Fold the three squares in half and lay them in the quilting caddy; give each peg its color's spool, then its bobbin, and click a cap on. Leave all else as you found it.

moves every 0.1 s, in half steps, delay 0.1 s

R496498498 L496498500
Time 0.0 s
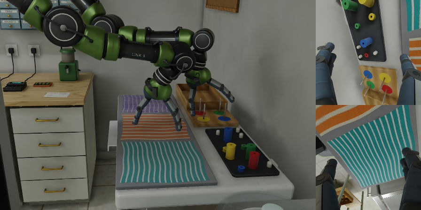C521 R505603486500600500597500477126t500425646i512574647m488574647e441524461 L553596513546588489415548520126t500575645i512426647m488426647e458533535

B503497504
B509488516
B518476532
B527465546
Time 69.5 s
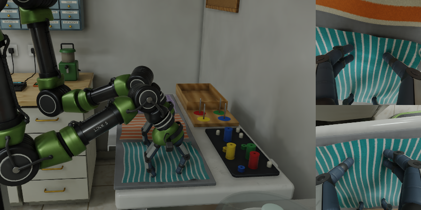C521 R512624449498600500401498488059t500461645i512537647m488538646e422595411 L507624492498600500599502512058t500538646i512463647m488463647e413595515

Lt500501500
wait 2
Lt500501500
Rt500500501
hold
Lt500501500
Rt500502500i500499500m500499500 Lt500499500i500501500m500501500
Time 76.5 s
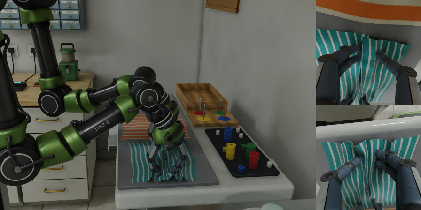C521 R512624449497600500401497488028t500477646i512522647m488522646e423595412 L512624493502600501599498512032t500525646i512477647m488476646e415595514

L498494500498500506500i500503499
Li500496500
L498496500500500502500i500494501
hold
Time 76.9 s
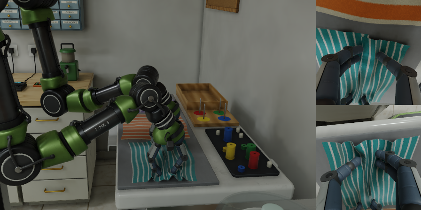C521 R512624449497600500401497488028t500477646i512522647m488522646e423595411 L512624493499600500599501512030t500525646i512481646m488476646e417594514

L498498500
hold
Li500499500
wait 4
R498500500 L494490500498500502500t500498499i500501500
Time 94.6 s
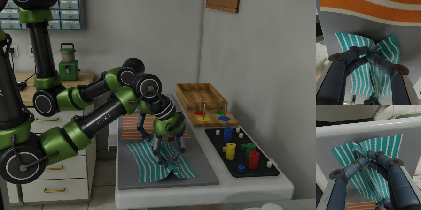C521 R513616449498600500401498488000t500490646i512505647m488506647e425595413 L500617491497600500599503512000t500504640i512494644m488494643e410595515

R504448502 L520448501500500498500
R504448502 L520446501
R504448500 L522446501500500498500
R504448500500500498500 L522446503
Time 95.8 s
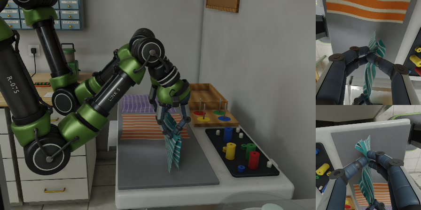C521 R515593450500600500401500488000t500490646i512505647m488506647e438592419 L510593492500600500599500512000t500504640i512494644m488494643e428592510

hold
L498496500
hold
hold
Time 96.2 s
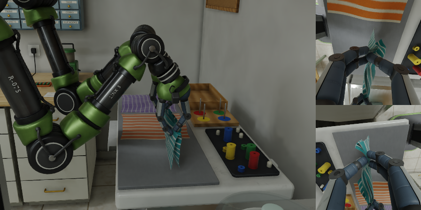C521 R515591450500600500401500488000t500490646i512505647m488506647e439592419 L510591492500600500599500512000t500504640i512494644m488494643e430591509

hold
hold
hold
hold
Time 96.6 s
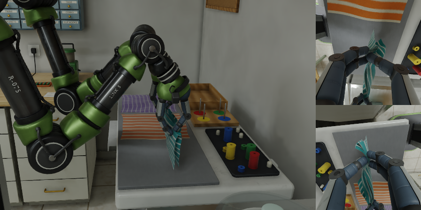C521 R515591450500600500401500488000t500490646i512505647m488506647e439592419 L510591492500600500599500512000t500504640i512494644m488494643e430591509

hold
hold
hold
hold
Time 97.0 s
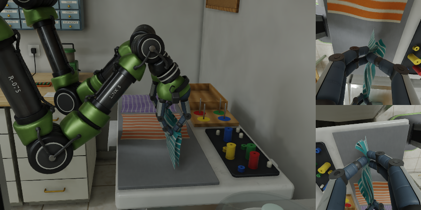C521 R515591450500600500401500488000t500490646i512505647m488506647e439592419 L510591492500600500599500512000t500504640i512494644m488494643e430591509

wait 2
B500501500
B500507500
B500515500
B500523500
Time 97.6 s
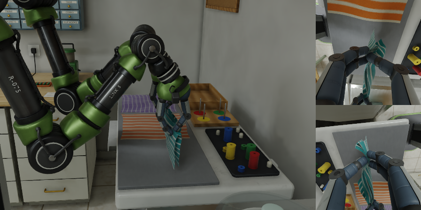C521 R515591450500600500401500488000t500490646i512505647m488506647e439592420 L510591492500600500599500512000t500504640i512494644m488494643e430591510

B500531500
B500539500
B500546500
B500552501
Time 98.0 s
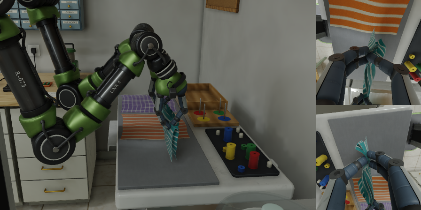C521 R514591463500600500401500488000t500490646i512505647m488506647e437592433 L509591505500600500599500512000t500504640i512494644m488494643e428591523

B500557501
B500561500
B501565500
B501569500
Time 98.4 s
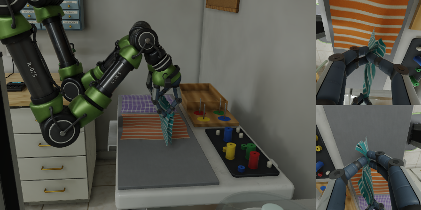C521 R511591486500600500401500488000t500490646i512505647m488506647e435592456 L506591529500600500599500513000t500504640i512494644m488494643e426591546

B500571500
B500572500
B500572501
B500572501
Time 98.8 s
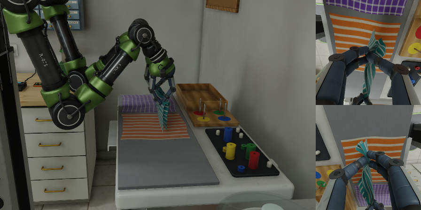C521 R508591516500600500401500488000t500490646i512505647m488506647e431592486 L503591559500600500599500513000t500504640i512494644m488494643e422591576

B500570501
B500567500
B500563500
B500559500
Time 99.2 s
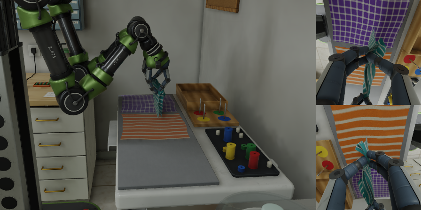C521 R504591547500600500401500488000t500490646i512505647m488506647e428592516 L499591589500600500599500513000t500504640i512494644m488494643e418591606

B501553500
B501547500
B500541501
B500534501
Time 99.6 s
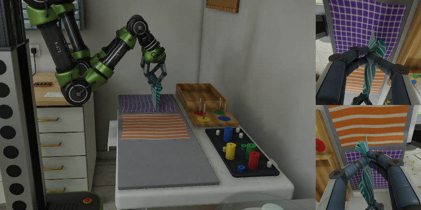C521 R501591570500600500401500488000t500490646i512505647m488506647e425592539 L496591612500600500599500513000t500504640i512494644m488494643e416591629

B500526500
B500517500
B500509500
hold
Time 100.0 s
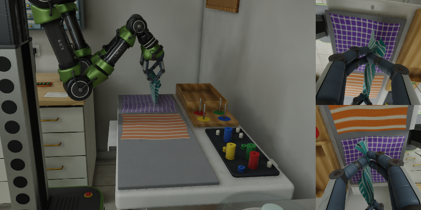C521 R500591582500600500401500488000t500490646i512505647m488506647e423592551 L495591624500600500599500513000t500504640i512494644m488494643e414591641

hold
hold
hold
hold
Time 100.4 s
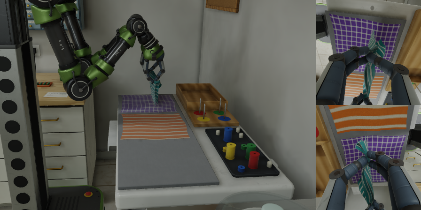C521 R500591581500600500401500488000t500490646i512505647m488506647e423592551 L495591624500600500599500513000t500504640i512494644m488494643e414591641

hold
hold
hold
hold
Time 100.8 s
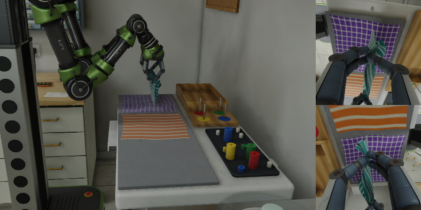C521 R500591582500600500401500488000t500490646i512505647m488506647e423592551 L495591624500600500599500513000t500504640i512494644m488494643e414591641

R502498504 L502498504
R507498510 L507498510
R513500517 L513498517
R517500519 L517500519
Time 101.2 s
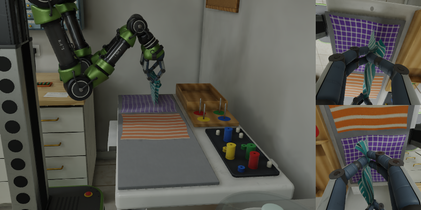C521 R500591582500600500401500488000t500490646i512505647m488506647e424592552 L495591625500600500599500513000t500504640i512494644m488494643e415591641

R519500523 L521500521
R523500525 L523500523
R527500525 L527500525
R531500526 L529500528
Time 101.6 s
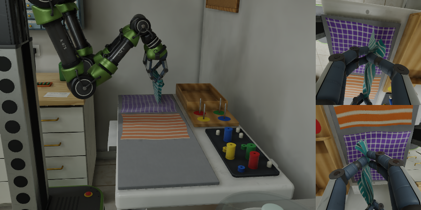C521 R504591587500600500401500488000t500490646i512505647m488506647e428590554 L499591629500600500599500513000t500504640i512494644m488494643e417590642

R533500526 L535502528
R537502526 L537502526
R539504524 L539504524
R541504520 L541504522
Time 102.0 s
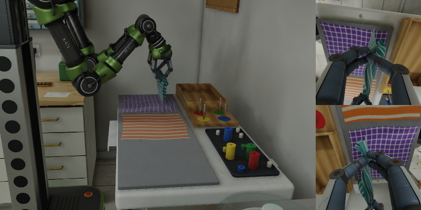C521 R510592591500600500401500488000t500490646i512505647m488506647e432589556 L504592633500600500599500513000t500504640i512494644m488494643e420589643

R543504516 L545504516
R547504513 L547504513
R551506511 L552504509
R554508507 L554508507
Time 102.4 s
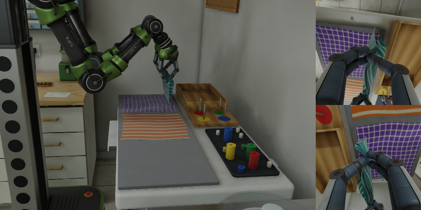C521 R517593594500600500401500488000t500490646i512505647m488506647e437586559 L512593636499600500599501513000t500504640i512494644m488494643e425587644

R556510507 L556510507
R556512505 L556512507
R556514507 L556514507
R554518505 L556518507
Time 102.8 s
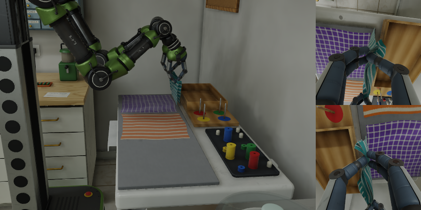C521 R527594595500600500401500488000t500490646i512505647m488506647e442583561 L522595637499600500599501513000t500504640i512494644m488494643e431584644

R554522505 L554522505
R552526505 L552526505500502498500
R550530505 L548530505
R546534504 L546534504
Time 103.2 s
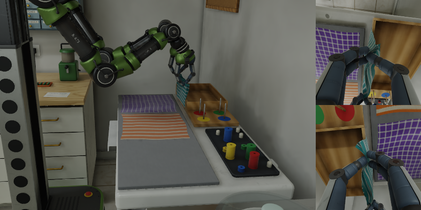C521 R536598596500600500401500488000t500490646i512505647m488506647e448580562 L531598638499600500599501513000t500504640i512494644m488494643e437581644

R544536504 L544536504
R542538504 L542538504
R542536504 L542536506
R540534504 L540536506
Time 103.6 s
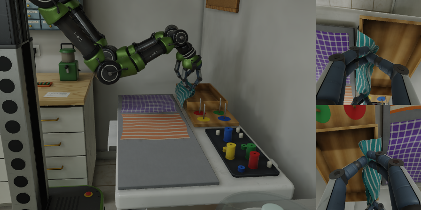C521 R544604597500600500401500488000t500490646i512505647m488506647e452577562 L539604639500600500599500512000t500504640i512494644m488494643e441579645

R540532504 L540532504
R538530504 L538530504
R538530504 L538528504
R536528504 L536528504
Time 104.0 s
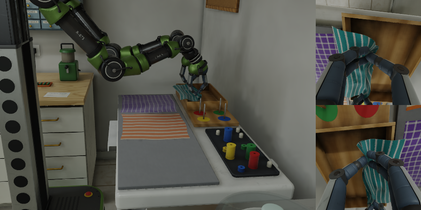C521 R551610598500600500401500488000t500490646i512505647m488506647e456574563 L546610640500600500599500512000t500504640i512494644m488494643e445576645

R534526504 L534526504
R532522504 L534522504
R530518502 L532518504
R530514502 L530514504
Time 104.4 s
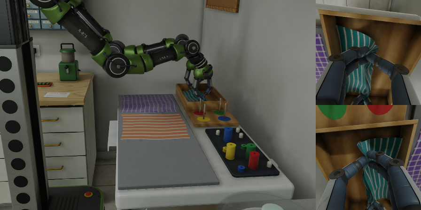C521 R558615599500600500401500488000t500490646i512505647m488506647e460570564 L553615641500600500599500512000t500504640i512494644m488494643e449572645

R528512502 L526512503
R526508503 L524508503
R520506503 L520506501
R516502503 L518504501
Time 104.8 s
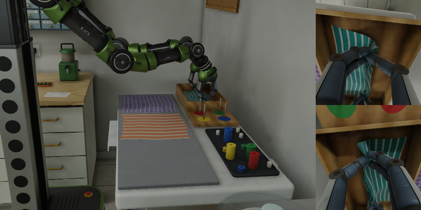C521 R563618599500600500401500488000t500490646i512505647m488506647e464566565 L558618642500600500599500512000t500504640i512494644m488494643e454568645

R510502501 L510502501
hold
hold
hold
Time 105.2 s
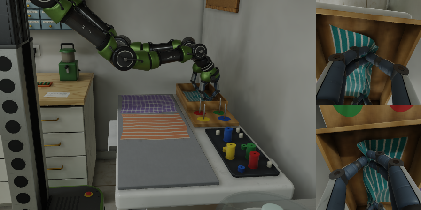C521 R565619600500600500401500488000t500490646i512505647m488506647e466564566 L560619642500600500599500512000t500504640i512494644m488494643e456565645

hold
hold
hold
R496496498
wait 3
R498492500 L498492500
R498486500 L498486500
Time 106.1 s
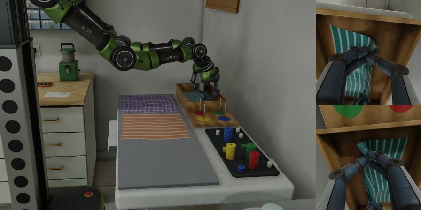C521 R565618599500600500401500488000t500490646i512505647m488506647e466564566 L560619642500600500599500512000t500504640i512494644m488494643e456565645

R498478498 L498476498
R498472498 L498470498
R500466498 L500464498
R500462498 L500462498
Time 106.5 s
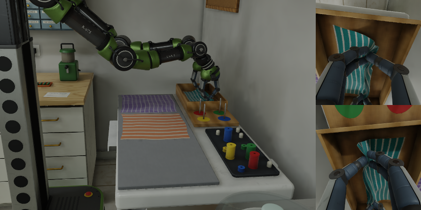C521 R565616599500600500401500488000t500490646i512505647m488506647e466564566 L560616642500600500599500512000t500504640i512494644m488494643e456565645

R502458498500502502500 L502458498
R504456500 L502456498
R506454500 L506454500
R510454501 L510452501
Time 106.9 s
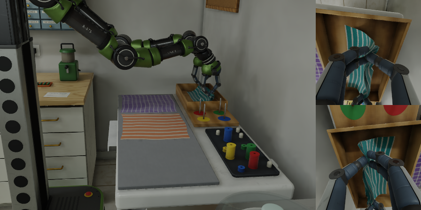C521 R566609599500600500401500488000t500490646i512505647m488506647e468562566 L561609642500600500599500512000t500504640i512494644m488494643e457564645

R512454501 L514452503
R514456501 L514456503
R516460501 L516460503
R520464501 L518466501
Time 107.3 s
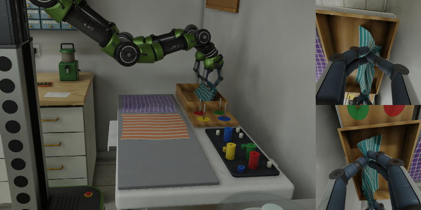C521 R569601600500600500401500489000t500490646i512505647m488506647e471558567 L564601642500600500599500512000t500504640i512494644m488494643e461560645

R520470501 L520470501
R522474501 L522474501
R518480501 L520478501
R516484501 L516484501
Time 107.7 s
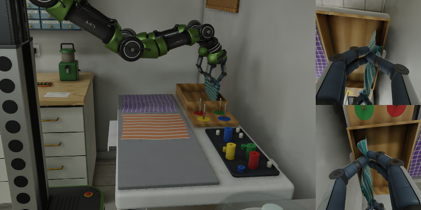C521 R572597600499600500401499488000t500490646i512505647m488506647e474554568 L567597642500600500599500512000t500504640i512494644m488494643e464556645

L508490500
R502494500
L498496500
hold
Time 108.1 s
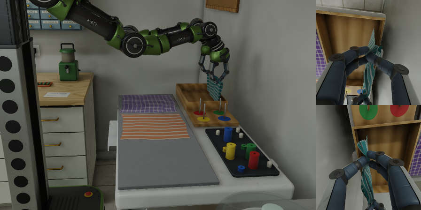C521 R574595600499600500401499488000t500490646i512505647m488506647e476551568 L569595642500600500599500512000t500504640i512494644m488494643e466553645

hold
hold
hold
hold
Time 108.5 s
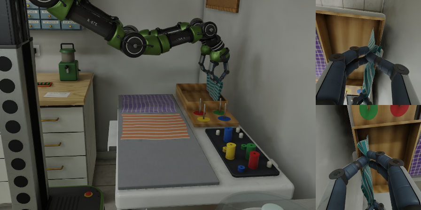C521 R574595600499600500401499488000t500490646i512505647m488506647e476551568 L569595642500600500599500512000t500504640i512494644m488494643e466553645

hold
L496496498
hold
hold
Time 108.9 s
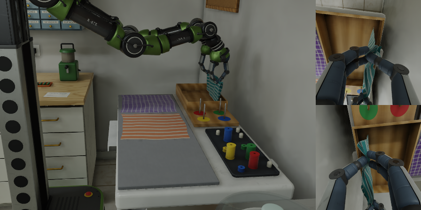C521 R574595600499600500401499488000t500490646i512505647m488506647e476551568 L569595642500600500599500512000t500504640i512494644m488494643e466553645

hold
hold
hold
R496502500 L496504500
R496506498 L496508500
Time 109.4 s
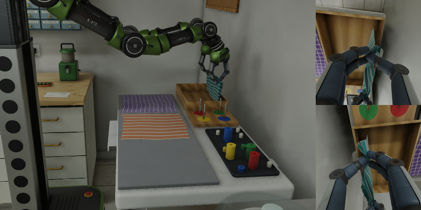C521 R574595600499600500401499488000t500490646i512505647m488506647e476551568 L569595642500600500599500512000t500504640i512494644m488494643e466553645

R494512498 L494514502
R492516498 L492516502
R488518497 L488518501
R484520499 L486520499
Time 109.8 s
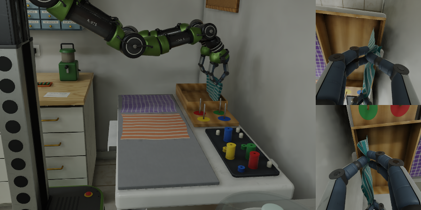C521 R574597600499600500401499488000t500490646i512505647m488506647e476551568 L569597642500600500599500512000t500504640i512494644m488494643e465554645

R480520497 L482520497
R478520497 L478522497
R474522497 L474524497
R472524496 L472524496
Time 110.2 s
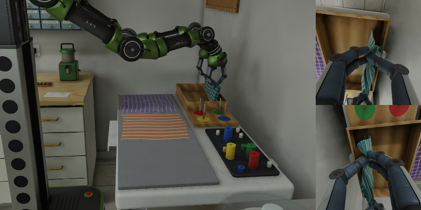C521 R571601600499600500401499488000t500490646i512505647m488506647e473555567 L567601642500600500599500512000t500504640i512494644m488494643e463557645

R472526496 L470524496
R472526496 L470526496
R470526496 L468528496
R470526496 L470528498
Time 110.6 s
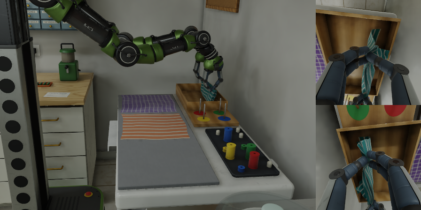C521 R567605599500600500401500488000t500490646i512505647m488506647e469560566 L562605642500600500599500512000t500504640i512494644m488494643e459562645

R468528496 L468528498
R468528496 L470526498
R468526496 L468526496500500502500
R468526496 L468524496
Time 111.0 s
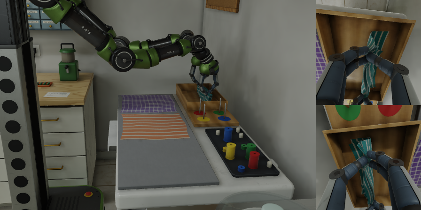C521 R563610599500600500401500488000t500490646i512505647m488506647e465566565 L558610641500600500599500512000t500504640i512494644m488494643e454567645

R470524496 L468524496
R470522496 L468524496
R470520496 L470522496
R470518496 L470520496
